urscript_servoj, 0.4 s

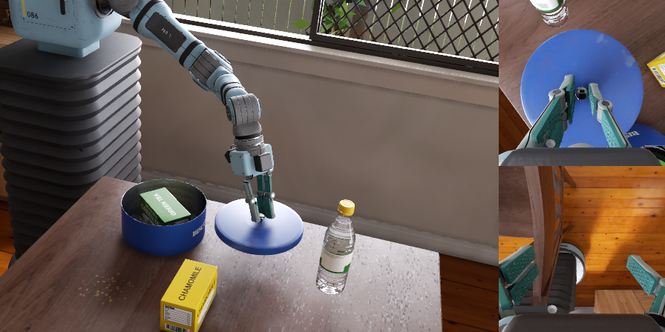R joints 70 0 45 0 -115 0, 552 -212 216, 0 0 -100, 0 -100 0, 120. L joints 25 61 55 43 -75 26, 370 678 116, 21 31 -93, 82 -57 0, 20. Torso joints 327. Camera 1398 866 824, -85 -18 -49, -26 96 9
servoj([1.2189, -0.0004, 0.7899, -0.0002, -2.0109, 0.0008]) # right
rq_move(0) # right
servoj([0.4281, 1.0582, 0.9631, 0.7496, -1.3079, 0.4559]) # left
rq_move(213) # left
set_torso([0.327])

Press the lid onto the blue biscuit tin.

servoj([1.2173, 0.0006, 0.7931, 0.0007, -2.0114, 0.0003]) # right
servoj([0.1899, 1.1897, 1.4215, 0.9241, -1.4096, 0.7046]) # left
rq_move(255) # left
